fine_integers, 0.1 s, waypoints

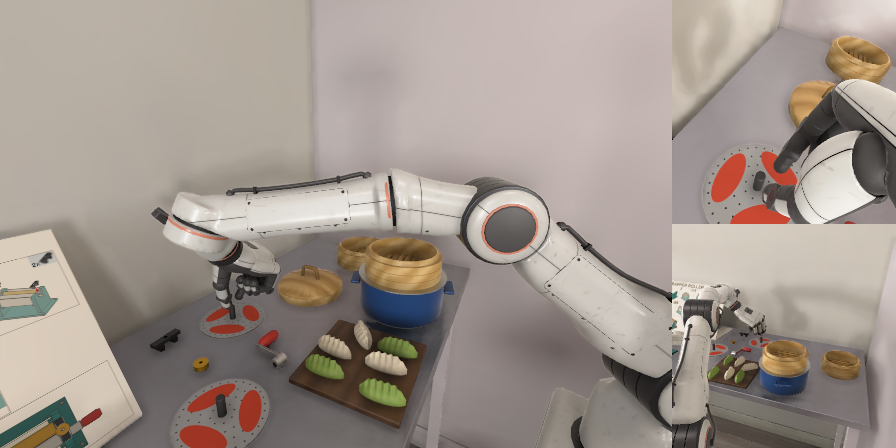R 753 305 72, 36 5 -93, 24 -97 4, 4, tips 21 48 177, 23 84 178, 8 62 106, -14 57 94, -30 55 85. Base. Camera 165 603 428, 65 -70 -29, -73 -68 0
75343,30507,7161,-30538,-3815,-5783,445,2149,4770,17685,2271,8444,17767,846,6245,10559,-1414,5698,9380,-3010,5540,8480,0,0,0

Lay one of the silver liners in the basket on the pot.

75626,30496,6761,-30545,-3720,-5698,640,2149,4570,17685,2171,8744,17867,908,6195,10638,-1459,5696,9336,-2978,5567,8513,-55,-8,0
